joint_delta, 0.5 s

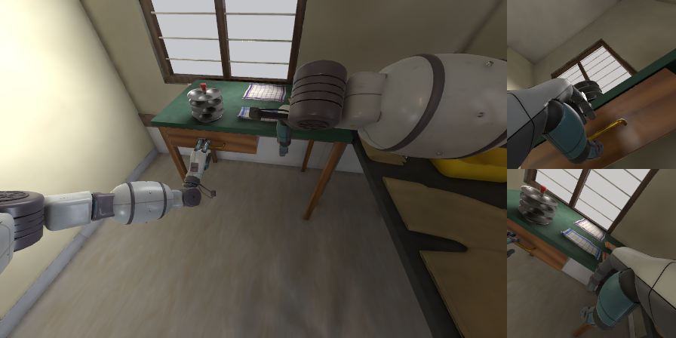R joints 127 41 -87 129 -132 89 -92, 679 -31 919, 13 3 -99, 99 0 13, 33, tips 21 31 153, 30 84 155, 6 84 155. L joints 91 51 -97 88 -73 -73 143, 874 306 707, 98 -3 -21, -21 0 -98, 45, tips 21 -26 153, 30 -90 155, 6 -91 155. Torso joints 288. Base. Head 7 46. Camera 256 10 1239, 69 8 -72, 12 -99 0

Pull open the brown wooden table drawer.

R500500500500500500500501t500499501m500500500 L504490502479501509510499t500500500m500500500 B500500500
